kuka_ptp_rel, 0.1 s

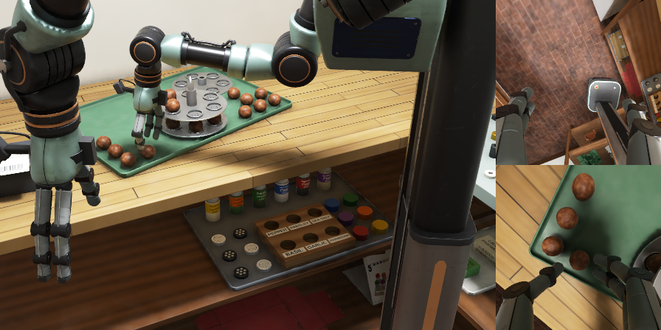R joints 10 6 88 5 -92 100, 504 -281 920, 12 -3 -99, -17 -98 0, 43, tips 0 -31 146, 12 30 146, -12 29 147. L joints -33 138 119 116 -39 122, 418 367 1153, 0 0 -100, 0 -100 0, 126, tips 0 75 145, 12 -74 147, -12 -74 147. Torso joints 894. Base. Camera 143 951 1620, 8 -85 -52, -100 -9 -1

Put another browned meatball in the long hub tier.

R: PTP_REL {A1 -0.09, A2 -0.12, A3 0.12, A4 -0.14, A5 -0.01, A6 0.01}
R: GRIP(43.2)
L: PTP_REL {A1 0.09, A2 -0.23, A3 0.05, A4 -0.23, A5 -0.13, A6 0.08}
